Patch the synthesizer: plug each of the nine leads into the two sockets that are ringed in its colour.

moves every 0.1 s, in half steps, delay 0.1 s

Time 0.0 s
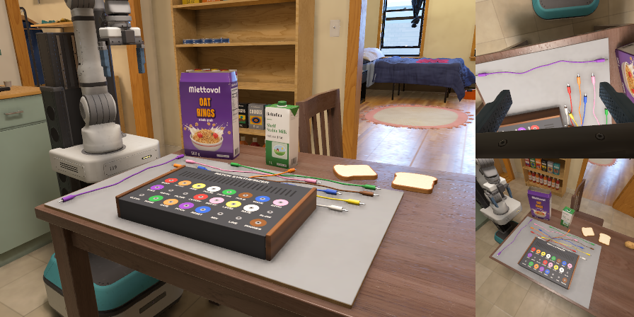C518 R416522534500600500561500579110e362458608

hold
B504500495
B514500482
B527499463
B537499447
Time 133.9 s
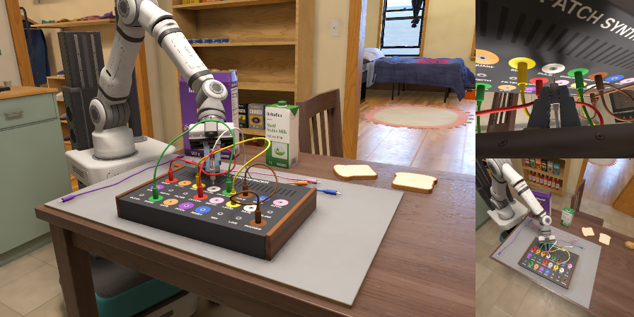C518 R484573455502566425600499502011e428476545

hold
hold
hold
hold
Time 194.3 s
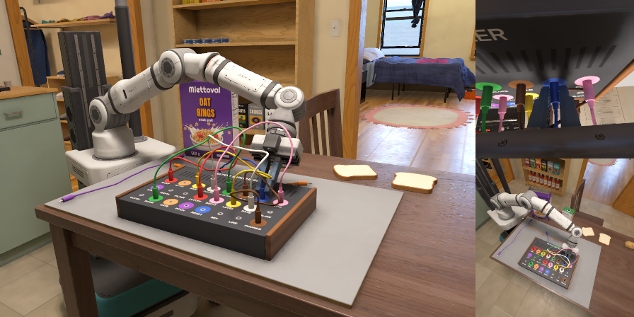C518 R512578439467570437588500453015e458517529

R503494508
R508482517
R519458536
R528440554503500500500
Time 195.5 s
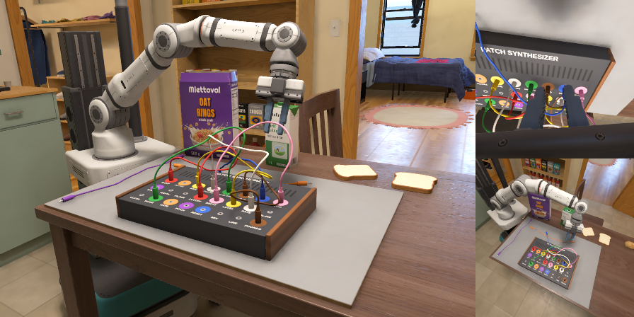C518 R518553475482595473595510472022e449494540

R444548562562480489500
R441556555562480489500
R437558550562482489500
R434558552560482487500
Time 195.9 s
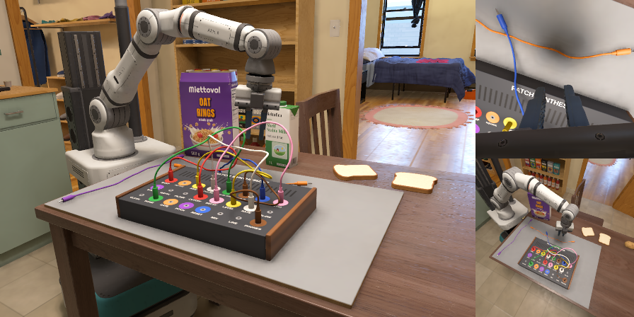C518 R508562487490599510599511490022e442489537

R427556560556482488500
R425552564550484490500
R433546561538488494500
R444542552525492496500
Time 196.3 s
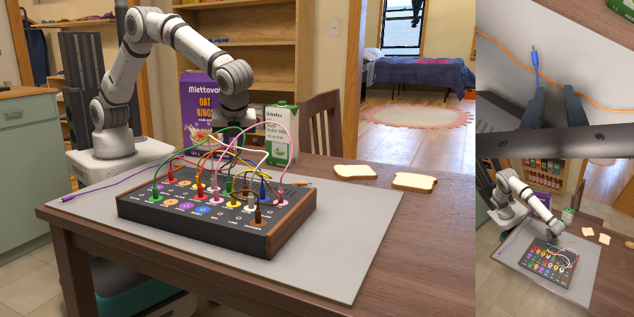C518 R491575501494586551600502508022e434488531

R465536534514496499500
R485526514
R497516502
hold
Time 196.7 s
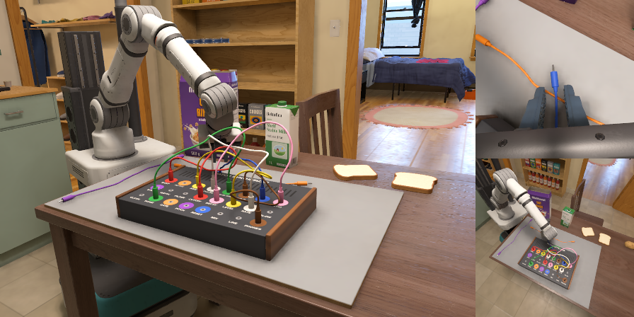C518 R485582507494581558599500510022e434488531

hold
hold
R500510507500498500500
R498520514500496500500
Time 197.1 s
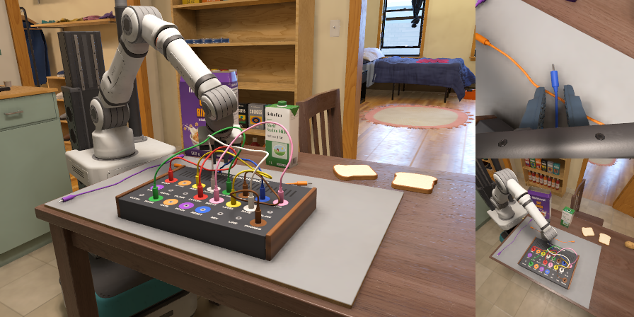C518 R485583508493581558599500511022e434488531

R497530520500496500500
R497532522499494498500
R497532522
R497528520
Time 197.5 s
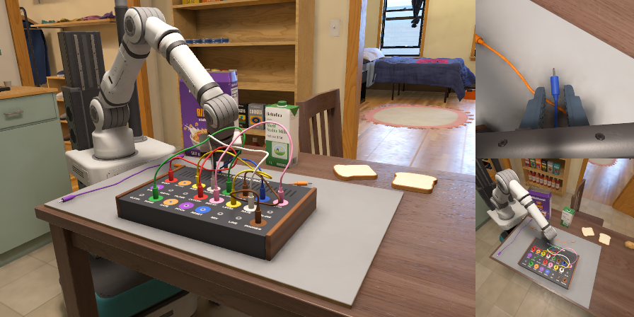C518 R485590512492581557599500514022e436489531

R497522512
R499516506
R500508503
hold
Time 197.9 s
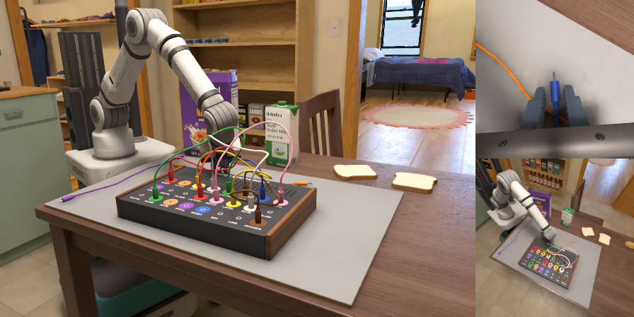C518 R484593514492581558599500514022e436489531

R501502502500500500478
hold
hold
hold
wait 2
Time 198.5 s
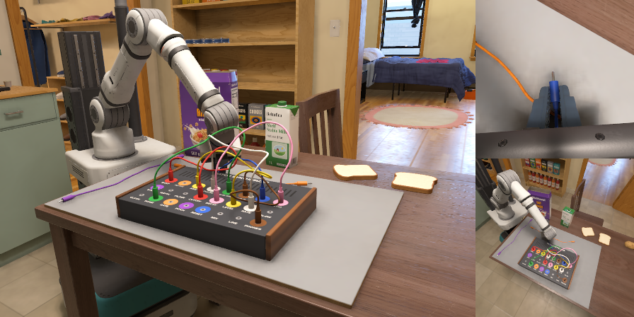C518 R484593514491581557599500515011e437490531

hold
hold
R501488494
R502470489
R504444475498496497500
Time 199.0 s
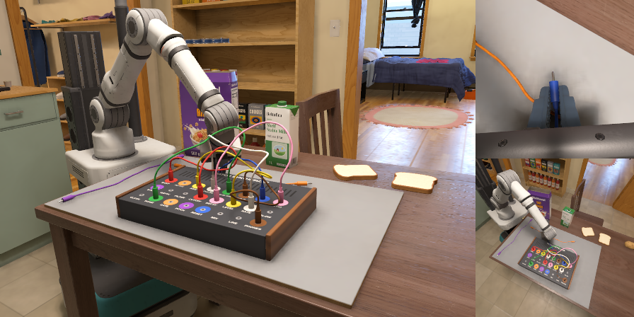C518 R485592514492581557599500515011e436489531

R507424460494492492500
R511416449493490488500
R516414445491486484500
R520410437489480478500
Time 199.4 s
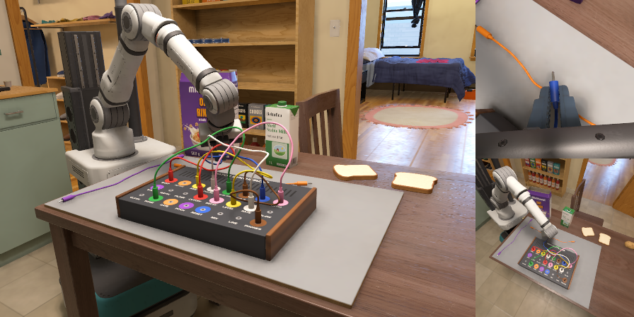C518 R486578506494584554598495519011e433486532

R525404431485476474500
R525402426482472469500
R523404428479468466500
R520406427478466461500
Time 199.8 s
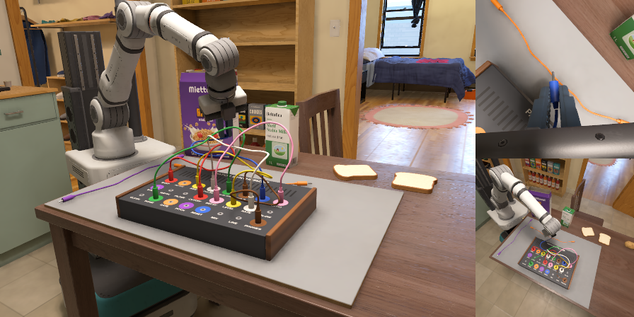C518 R492555489503590543589478541011e429484531

R517410427478466461500
R512416426477466460500
R508420424476464458500
R500426420474464459500
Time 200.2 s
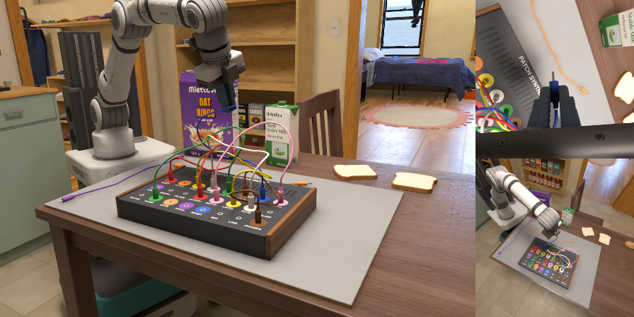C518 R495535473521593531565463566011e425485528

R495434416475464461500
R487450412477464460500
R477468410477464460500
R469494408477466460500
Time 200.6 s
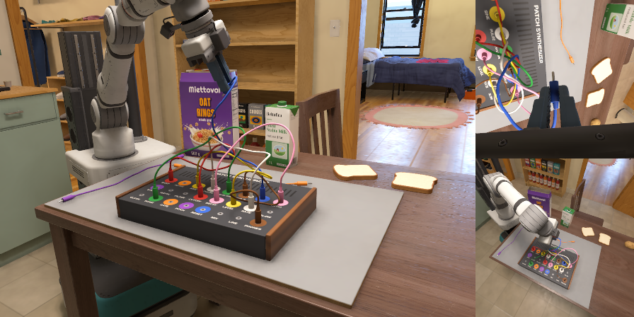C518 R493522455541588523532462587011e421491517

R464516412477466460500
R459538416478466461500
R455556421479468463500
R459572429478470464500
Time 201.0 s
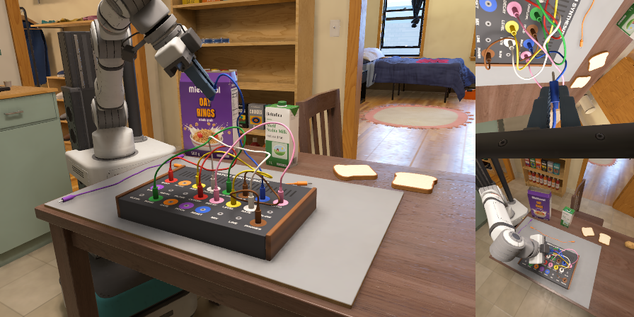C518 R485527436560577523498472596011e414501505

R464582439480472467500
R478592464484474472500
R490604487485478476500
R500608503487482480500
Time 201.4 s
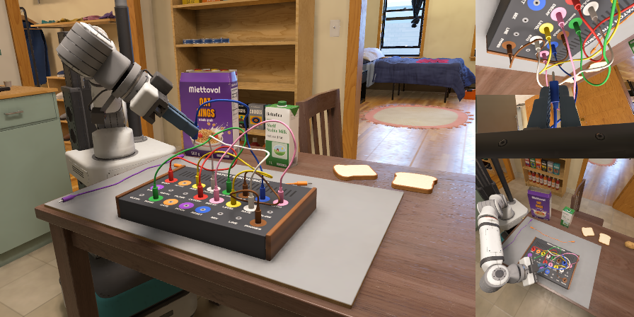C518 R479546425571564528473488596011e409511498

R504608509490486483500
R506596508493490490500
R504570509495496496500
R502540506499498498500
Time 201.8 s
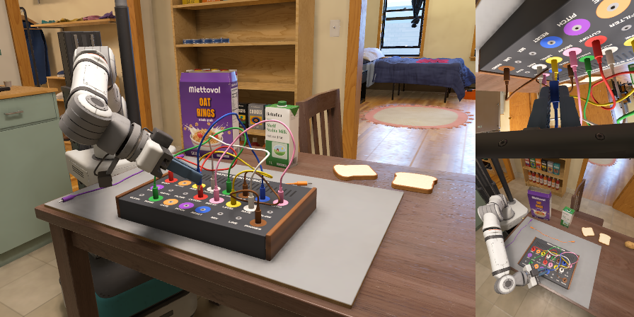C518 R480567427575558531464498593010e409515496

R501520502
R500508500
hold
hold
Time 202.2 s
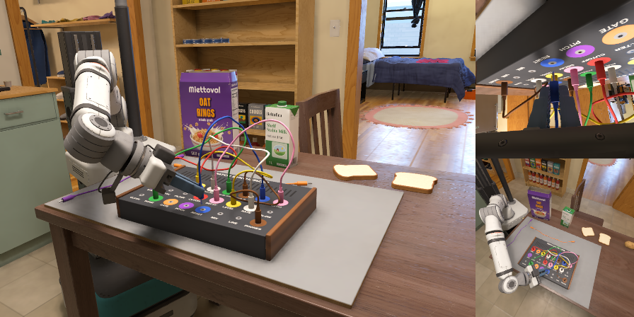C518 R480572427575558531463498593010e410516495

R501500502
R504500502
R504504502
R501508502
R500512500
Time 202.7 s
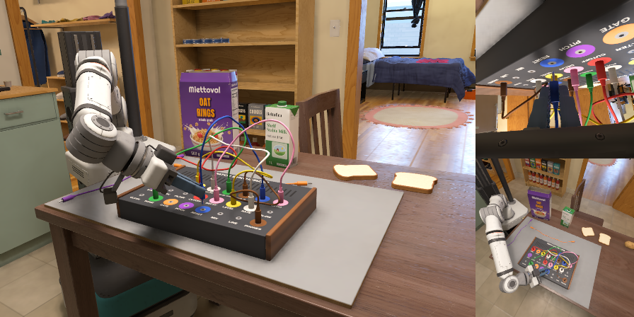C518 R481573428575558531463498593010e410516495

R499512498
R499510498
R498510501
R498510501
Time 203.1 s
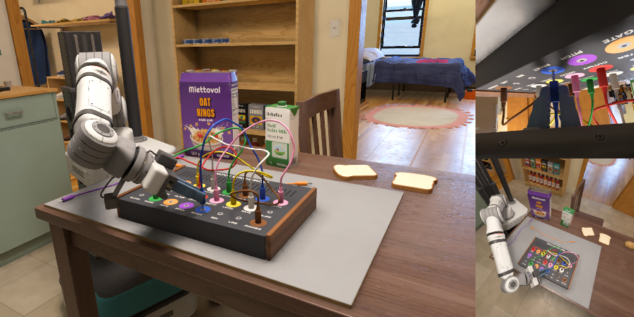C518 R481575427575558531463498593010e410517495

R500512500
R500514500
R500516500
R500516500
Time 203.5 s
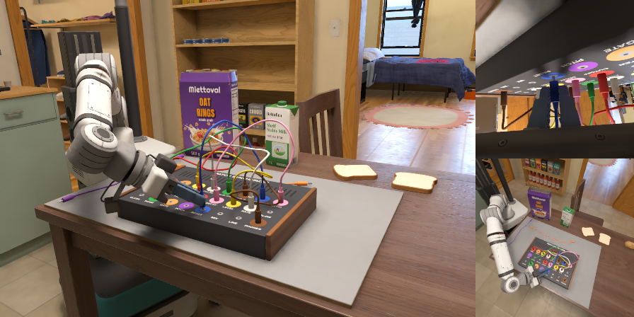C518 R481577427576557531463499593011e410518494

R500520500500500503500
R500522500
R500526500
R500526500
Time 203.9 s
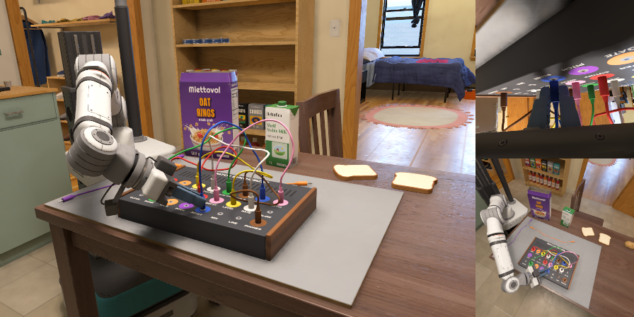C518 R480578427576557531463499593010e410519494

R500520500
R500516500
R500512500
R500506500
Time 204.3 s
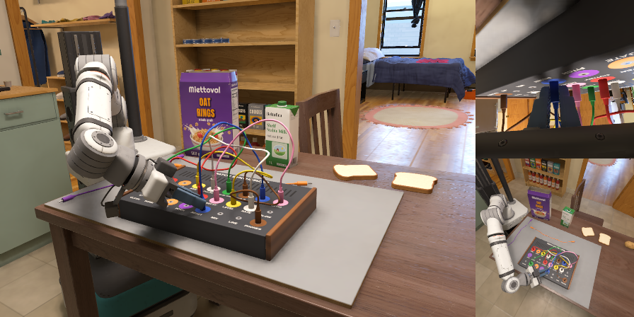C518 R480578427576557531463499593010e410519494

R500502500
R500496500
hold
hold
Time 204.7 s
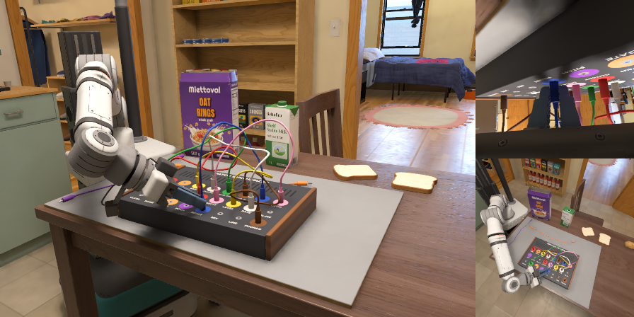C518 R481578427575558531463499593010e410518494

R500498500500500500512
hold
R498500501
hold
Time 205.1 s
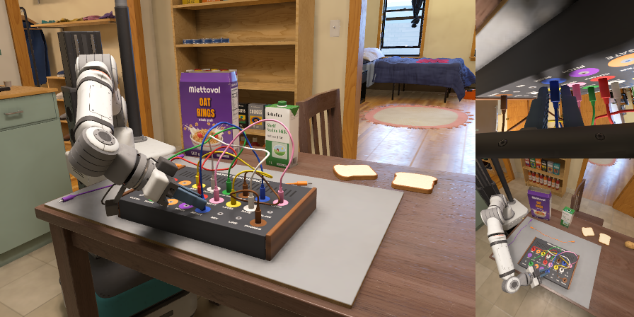C518 R481578427575558531463499593019e410518494

R489492496
R476476491
R447454480503502500500
R423438471507506502500
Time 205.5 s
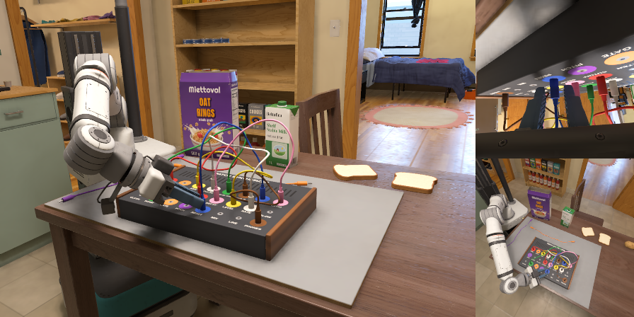C518 R477575426575558531463498593022e407517494

R405430464514514505500
R402426464522520506500
R406426468529526506500
R417430473533530507500
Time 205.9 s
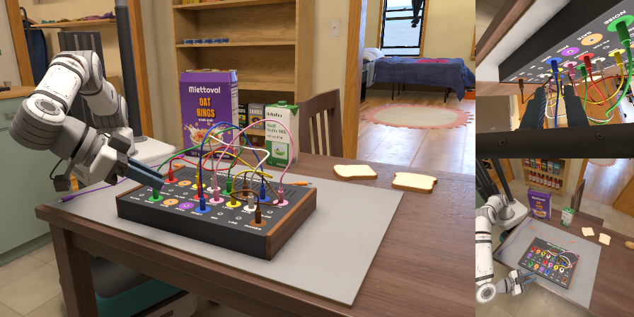C518 R457559418577557529475485596022e396516492

R449432496533530507500
R487436520530528507500
R526436548537532509500
R551438564546538511500
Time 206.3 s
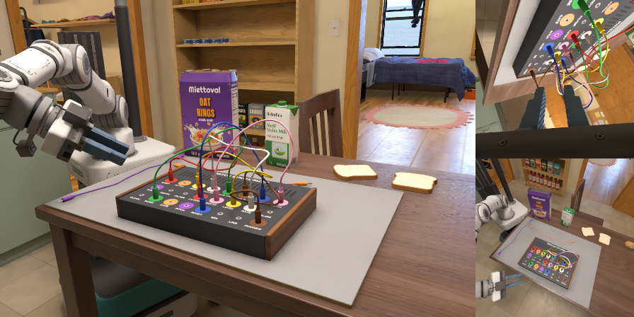C518 R449545419579555525498461592022e393504498

R563444573551542511500
R564452575554544512500
R562462576554544512500
R561468577554544512500
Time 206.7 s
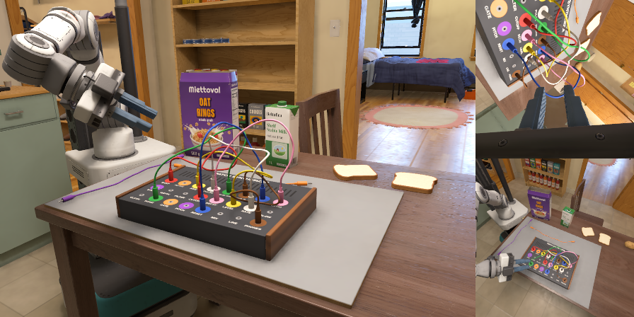C518 R462534435582554520529431566022e397485515

R556474578556544511500
R552480579556546511500
R550488580556546511500
R550496580556544511500
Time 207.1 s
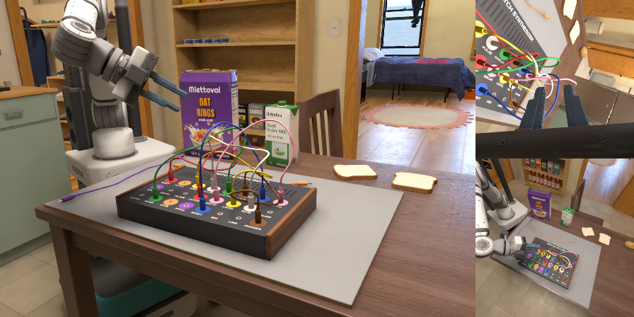C518 R474529452583554514551416520022e400473532

R551510574554544509500
R553522567554546509500
R559534561554546509500
R561544551554546509500
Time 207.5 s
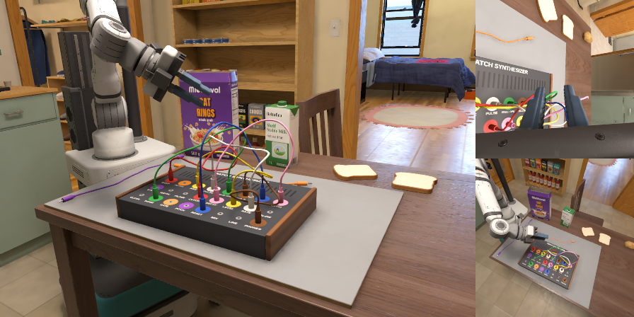C518 R485532468583556508555423467022e402467543

R564554542554546509500
R565562536552548509500
R567570532552548509500
R569576528550548507500
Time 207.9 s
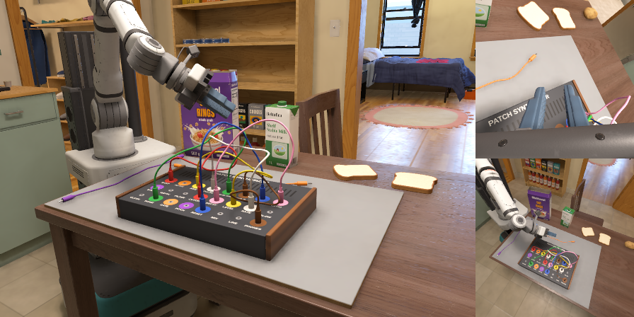C518 R500545477580560502540449424022e409468545

R571582524548546507500
R571588524543544507500
R574592525539542505500
R575594526534536505500
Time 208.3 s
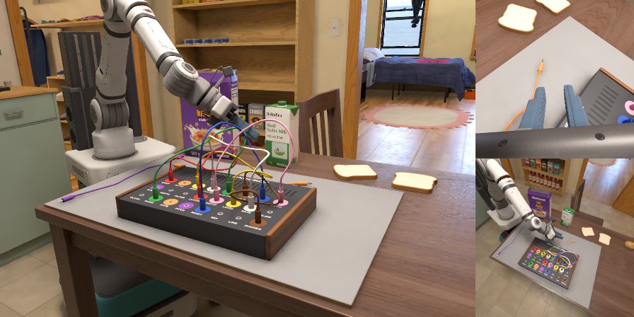C518 R515563482577564497512481402022e422475541

R572590526525528504500
R565580523517520502500
R543554517508512501500
R524528509503504500500
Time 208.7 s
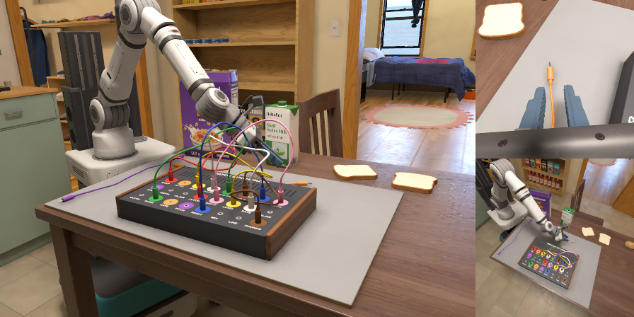C518 R529580487574567494494498400022e433482538

R508508504
hold
R500500500
hold
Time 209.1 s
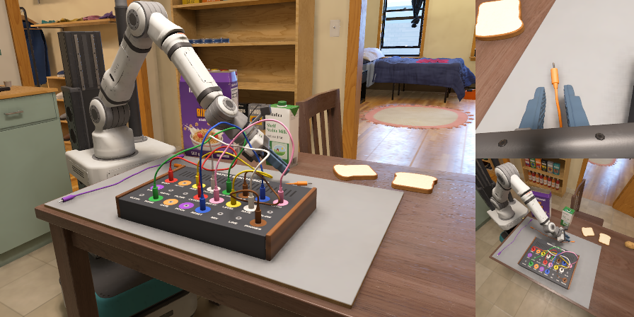C518 R532584489574567494492499400022e436484538

R502500499
R512506499502500499500
R526516498502498499500
R535524496500496497500
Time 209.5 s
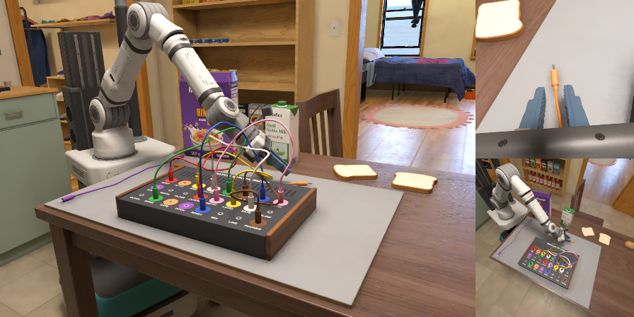C518 R535585488574567495493500400022e438487537

R535528496500496497500
R530526497
R523522498
R513516500
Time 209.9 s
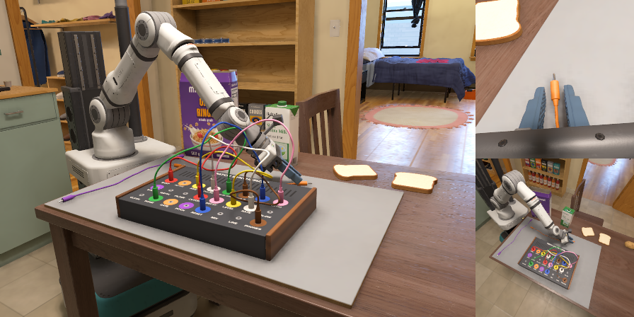C518 R542591488575566496494501400022e443493534

R507510500
hold
hold
R500500500500500500478
hold
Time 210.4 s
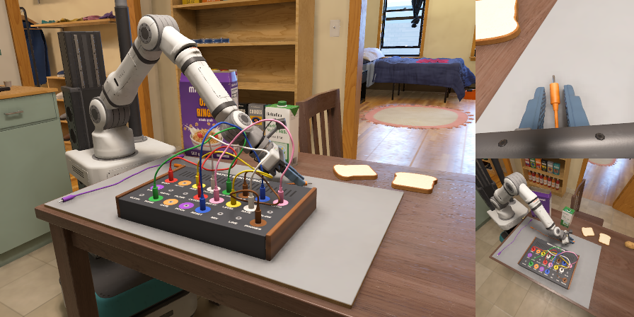C518 R543592487575566496494501400022e444494534

hold
hold
hold
hold
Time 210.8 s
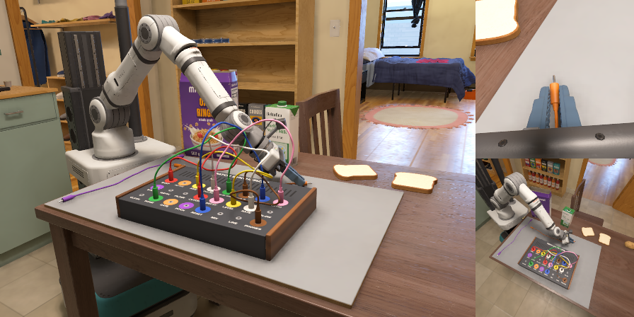C518 R543592487575566496494501400011e444494534

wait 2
R493490500
R481478502498498501500
R460452497498492504500
R444430492499482506500
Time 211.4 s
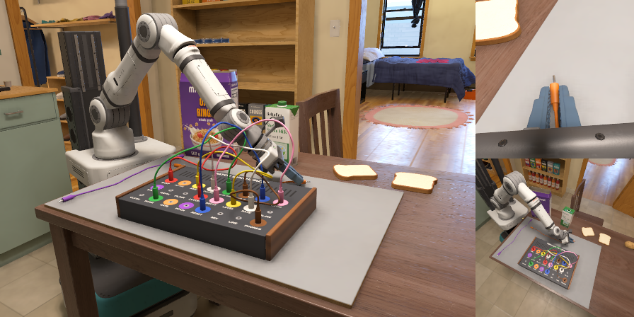C518 R540589488575566497496500400010e440490535

R432418486499472508500
R430420483496462515500
R428422484496456525500
R428424487494454532500
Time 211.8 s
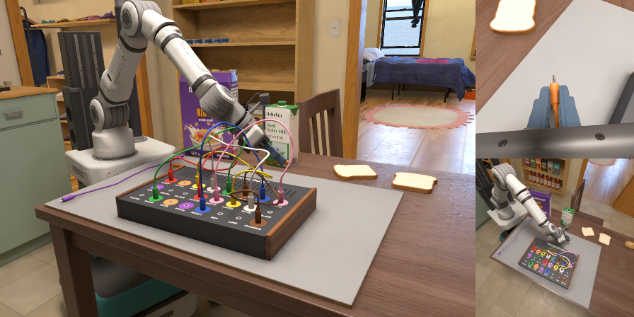C518 R525572485567573511518498402010e429482535

R430430493492454539500
R430436497488456547500
R431440502484460552500
R432444506481466554500
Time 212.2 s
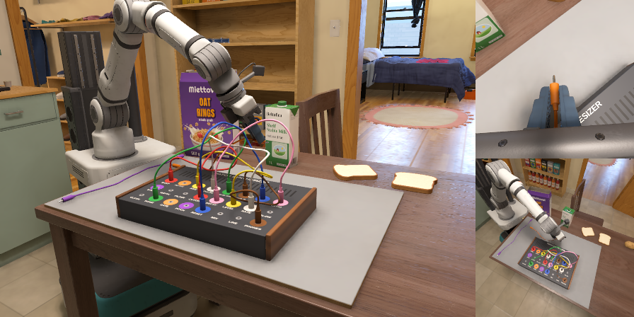C518 R510558483536591522549501413010e428480536

R432448506475472556500
R431454502469476556500
R430464497464480555500
R428478491460484553500
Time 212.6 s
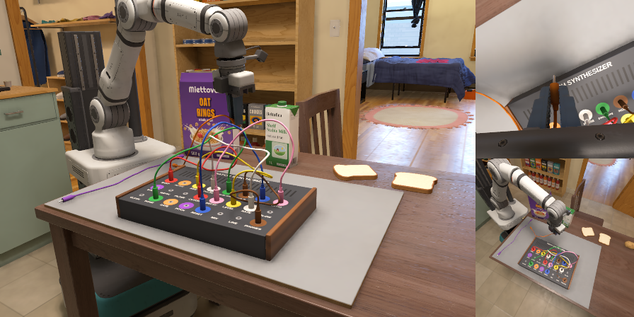C518 R494547483494600505563508423010e430478543

R432504483457488550500
R436532475455492547500
R442560466455494539500
R448576461457494533500
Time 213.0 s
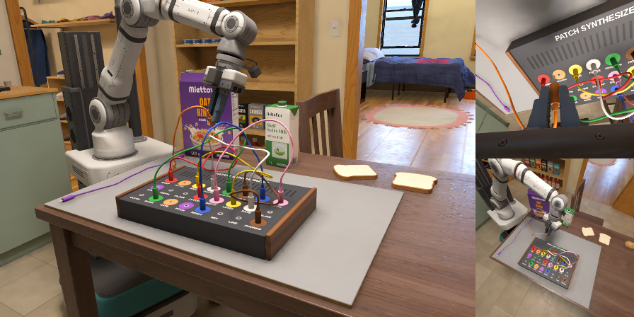C518 R480550479461588473566506425010e431476548

R449582459470496523500
R451578459482498513500
R458566464491498504500
R470548473
